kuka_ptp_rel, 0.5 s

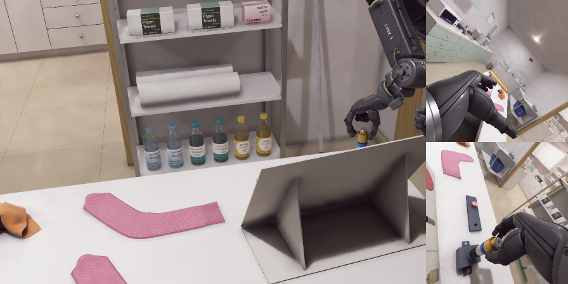R joints 130 -2 -127 107 105 -80 150, 442 -23 971, 1 1 -100, 51 -86 0, 31, tips 12 17 105, 20 61 105, 5 61 106, -9 34 56, -18 33 50. L joints 24 37 14 127 66 -62 89, 510 234 1182, 38 -92 0, -92 -38 5, 81, tips 13 10 103, 18 -89 104, 3 -89 105, -11 -90 102, -24 -88 86. Torso joints 680. Camera 1203 842 1613, -33 -80 -50, -91 41 -6

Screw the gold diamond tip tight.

R: PTP_REL {A1 2.28, A2 2.76, A3 0.03, A4 6.94, A5 -9.61, A6 6.28, A7 -9.42}
R: GRIP(31.1)
L: PTP_REL {A1 0.29, A2 0.11, A3 -0.06, A4 0.01, A5 -0.01, A6 -0.16, A7 0.24}
SET_torso({t1 -1.5})
